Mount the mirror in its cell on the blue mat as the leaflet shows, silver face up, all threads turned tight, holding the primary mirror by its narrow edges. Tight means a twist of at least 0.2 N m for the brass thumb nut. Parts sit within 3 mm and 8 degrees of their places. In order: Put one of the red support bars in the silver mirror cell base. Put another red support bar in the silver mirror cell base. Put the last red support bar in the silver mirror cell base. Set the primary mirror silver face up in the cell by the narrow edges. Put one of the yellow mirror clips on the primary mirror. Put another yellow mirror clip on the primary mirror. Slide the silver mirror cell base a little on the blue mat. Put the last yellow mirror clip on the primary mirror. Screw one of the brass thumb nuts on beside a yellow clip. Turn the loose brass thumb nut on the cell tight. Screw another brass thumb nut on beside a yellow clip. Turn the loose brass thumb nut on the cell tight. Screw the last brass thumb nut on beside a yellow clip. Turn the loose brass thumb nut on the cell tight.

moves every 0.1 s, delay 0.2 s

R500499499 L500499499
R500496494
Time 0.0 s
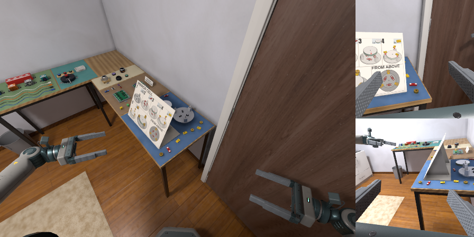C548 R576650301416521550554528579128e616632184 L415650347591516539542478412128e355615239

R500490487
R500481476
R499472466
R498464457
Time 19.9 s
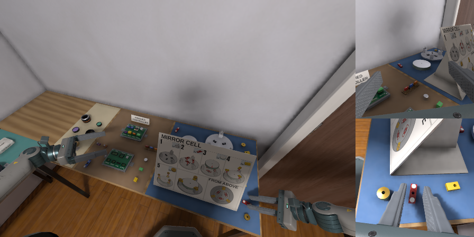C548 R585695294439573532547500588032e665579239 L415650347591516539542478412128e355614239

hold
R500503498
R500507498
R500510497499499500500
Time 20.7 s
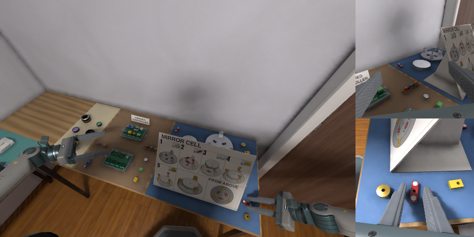C548 R585698294439573531546500589032e665581240 L415649347591516539542478412128e355614239

hold
R500500499501500500468
hold
hold
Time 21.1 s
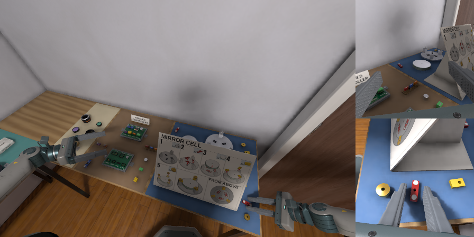C548 R585699294439573531546500589024e665582240 L415649347591516539542478412128e355614239

hold
R500498499
R500491499
R500482499
R500473500
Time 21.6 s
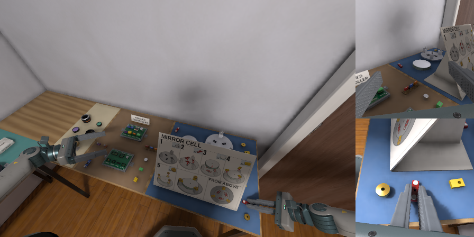C548 R585699294439573531546500589013e665581239 L415650347591516539542478412128e355614239

R500467501500499500500
R500466505
R498473513e503479512
R496481520499498500500e501487516
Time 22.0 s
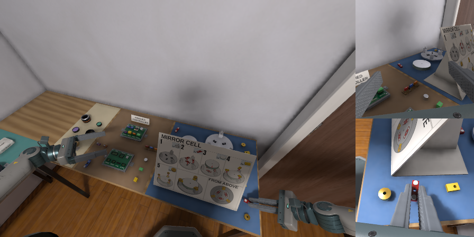C548 R585691294440573531546500589013e667573241 L415649347591516539542478412128e355614239

R495487526e498496520
R496489529500498500500e498497520
R495488539500498500500e496499527
R493486550500497500500e494501533
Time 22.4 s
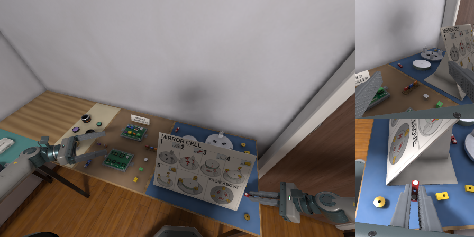C548 R584684300439573530544500590013e667570246 L415650347591516539542478412128e355614239

R491484560500495500500
R490484565500495500500
R488487566501495500500
R485490567501496500500
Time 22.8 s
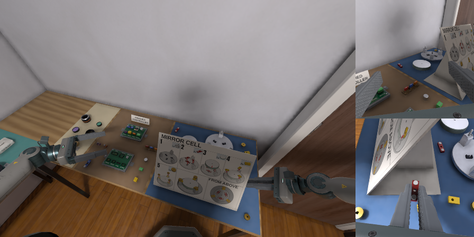C548 R581680317438573527540501592013e664570257 L415649347591516539542478412128e355614239

R482497565501495499500
R478503564500496499500e474516555
R475511561500496499500e469521556
R472518559500496500500e465525554
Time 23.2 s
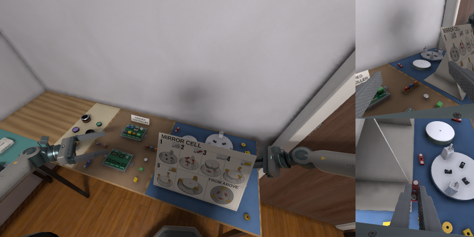C548 R576677338436573523535500594013e658574273 L415649346591516539542478412128e355614238

R472523553501496500500e463528549
R473524546
R480523534501499500500
R487522521
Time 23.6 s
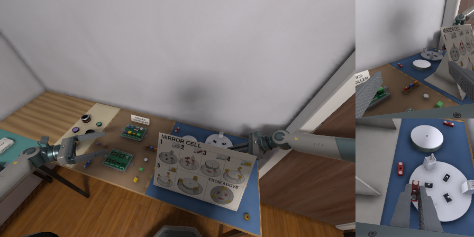C548 R567684357435573520530501595013e647583289 L415650346591516539542478412128e355614238

R494516511
hold
hold
hold
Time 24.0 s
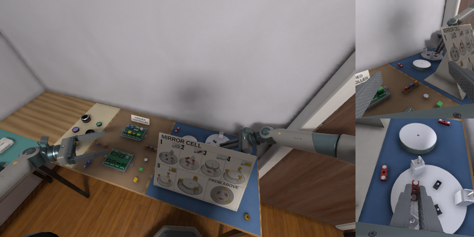C548 R563690364435573520529500596013e641589293 L415650346591516539542478412128e355614238

R500499499
hold
R500499499501499500500
R500500499504498499500
R500502499506498498500
R500503499507499498500
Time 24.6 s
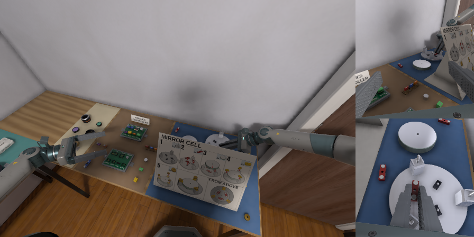C548 R563691365435573520529499596013e641589293 L415650346591516539542478412128e355614238

R501504499506500498500
R501505499505500499500
R500505499503500499500
R500504499
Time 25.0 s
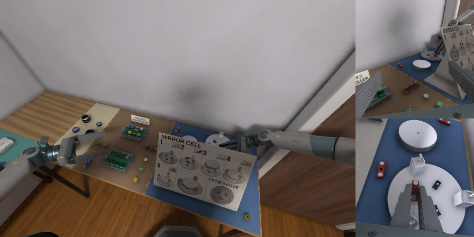C548 R563692365436573525528492596013e641590292 L415650346591516539542478412128e355614238

R500502498500500500500
R500501498497500501500
R500501499494500502500
R500501500492500502500
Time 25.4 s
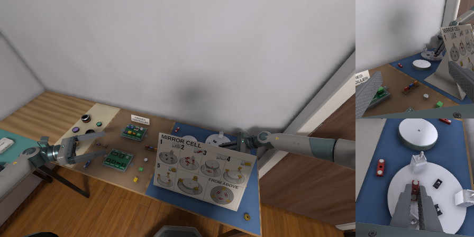C548 R563694365436573525528491596013e641591292 L415650346591516539542478412128e355614238

R500501500493500502500
hold
hold
hold
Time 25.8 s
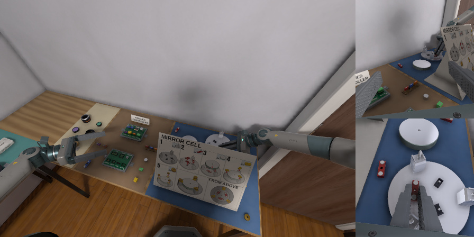C548 R563694365435573519528499596013e639592293 L415650346591516539542478412128e355614238

hold
R500500499500500500511
hold
hold
hold
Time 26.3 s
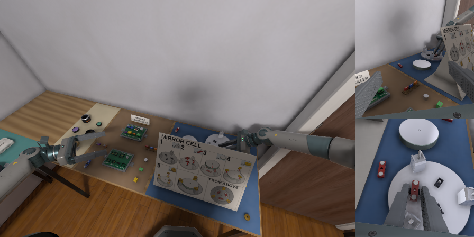C548 R563694365435573519528500596024e639592293 L415650346591516539542478412128e355614238

hold
Re499507496
Re500513491
R501499499e500518488
Re499520487
Re498521486
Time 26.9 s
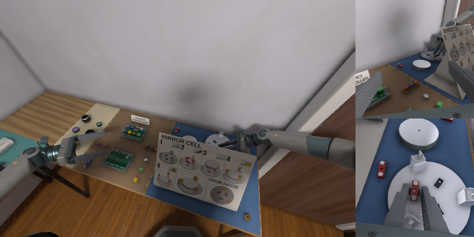C548 R563694365435573519528500596024e639595291 L415650346591516539542478412128e355614238

Re497522486
Re496522486
Re496522485
Re494523486
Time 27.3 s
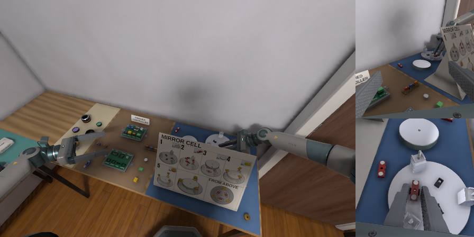C548 R563694365435573519528500596024e639602286 L415650346591516539542478412128e355614238

Re493523487
Re492523487
Re491524487
R500493499e493519488
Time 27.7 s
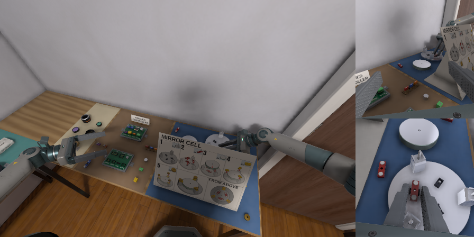C548 R563694365435573519528500596024e638609281 L415650346591516539542478412128e355614238

R500485499e498509491
R500476499499506497500e508494494
R498472498497514493500e516482496
R495475496495521490500e515484495
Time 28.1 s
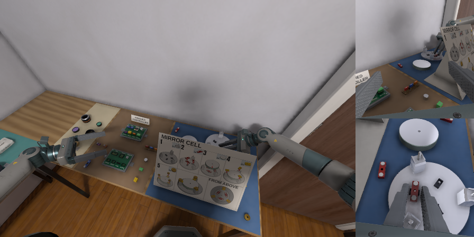C548 R563692365435573519528500596024e637612278 L415650346591516539542478412128e355614238

R493484495494526488500e505499494
R492493494492529488500e494513495
R493499494491531487500e486519500
R493500496489535487500
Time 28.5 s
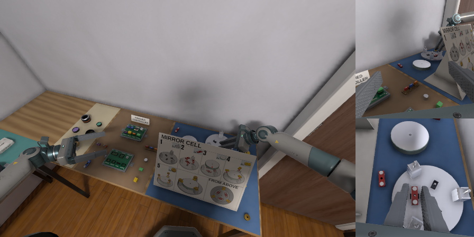C548 R561685364449581528549501587024e640610276 L415650346591516539542478412128e355614238

R493502494486540486500
R493503494482546486510
R492505492477552487500
R490507490473555489506
